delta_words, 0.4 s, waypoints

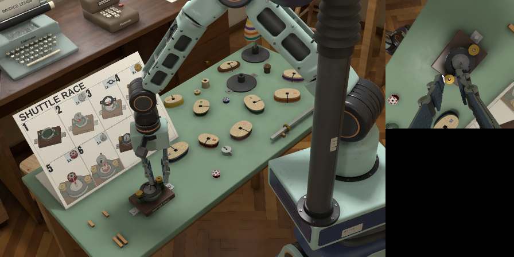R -190 972 952, 0 100 0, -100 0 -9, 27. Base. Camera 1042, -6 65 76, 100 10 0

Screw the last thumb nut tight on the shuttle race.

R right 1 down 1 away 1 cw 28 close 15 B500501500
